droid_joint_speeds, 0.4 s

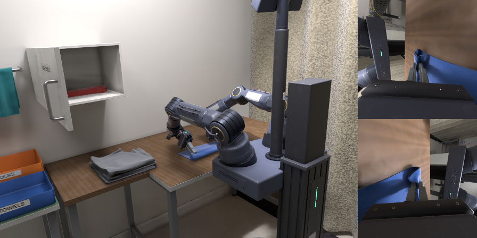R joints 3 86 17 44 -24 112 -69, 453 -121 37, -84 -3 -54, -54 -2 84, 7. L joints 3 85 18 47 -21 109 -64, 446 101 38, -84 -3 -54, 54 2 -84, 6. Torso joints 538. Base. Camera -726 942 665, 81 -52 -28, -55 -83 -6

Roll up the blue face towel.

[-0.01, -0.05, 0.00, 0.05, -0.04, -0.14, 0.01, 0.94, -0.02, -0.03, -0.01, -0.01, -0.05, -0.10, -0.04, 0.94, 0.000, 0.000, 0.000, 0.000]
